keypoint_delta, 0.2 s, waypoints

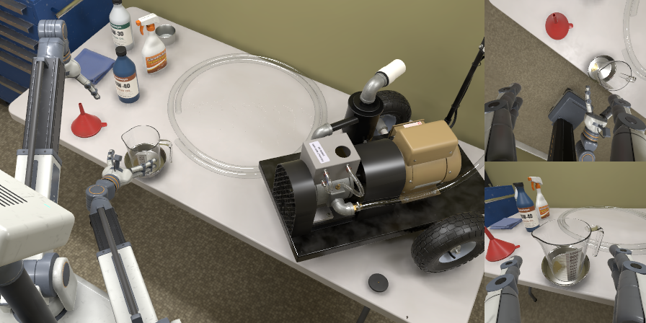R -315 1402 1106, 26 35 90, 96 1 -28, 126, tips 0 -76 146, 12 74 147, -12 74 147. L -486 1198 1190, 0 100 0, 100 0 4, 126, tips 0 75 145, 12 -74 147, -12 -74 147. Camera 1554, 3 79 62, 100 -4 0

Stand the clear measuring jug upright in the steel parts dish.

R494467477499501501499497503t500499499i500500500m500499500 L500500500500500500500500500
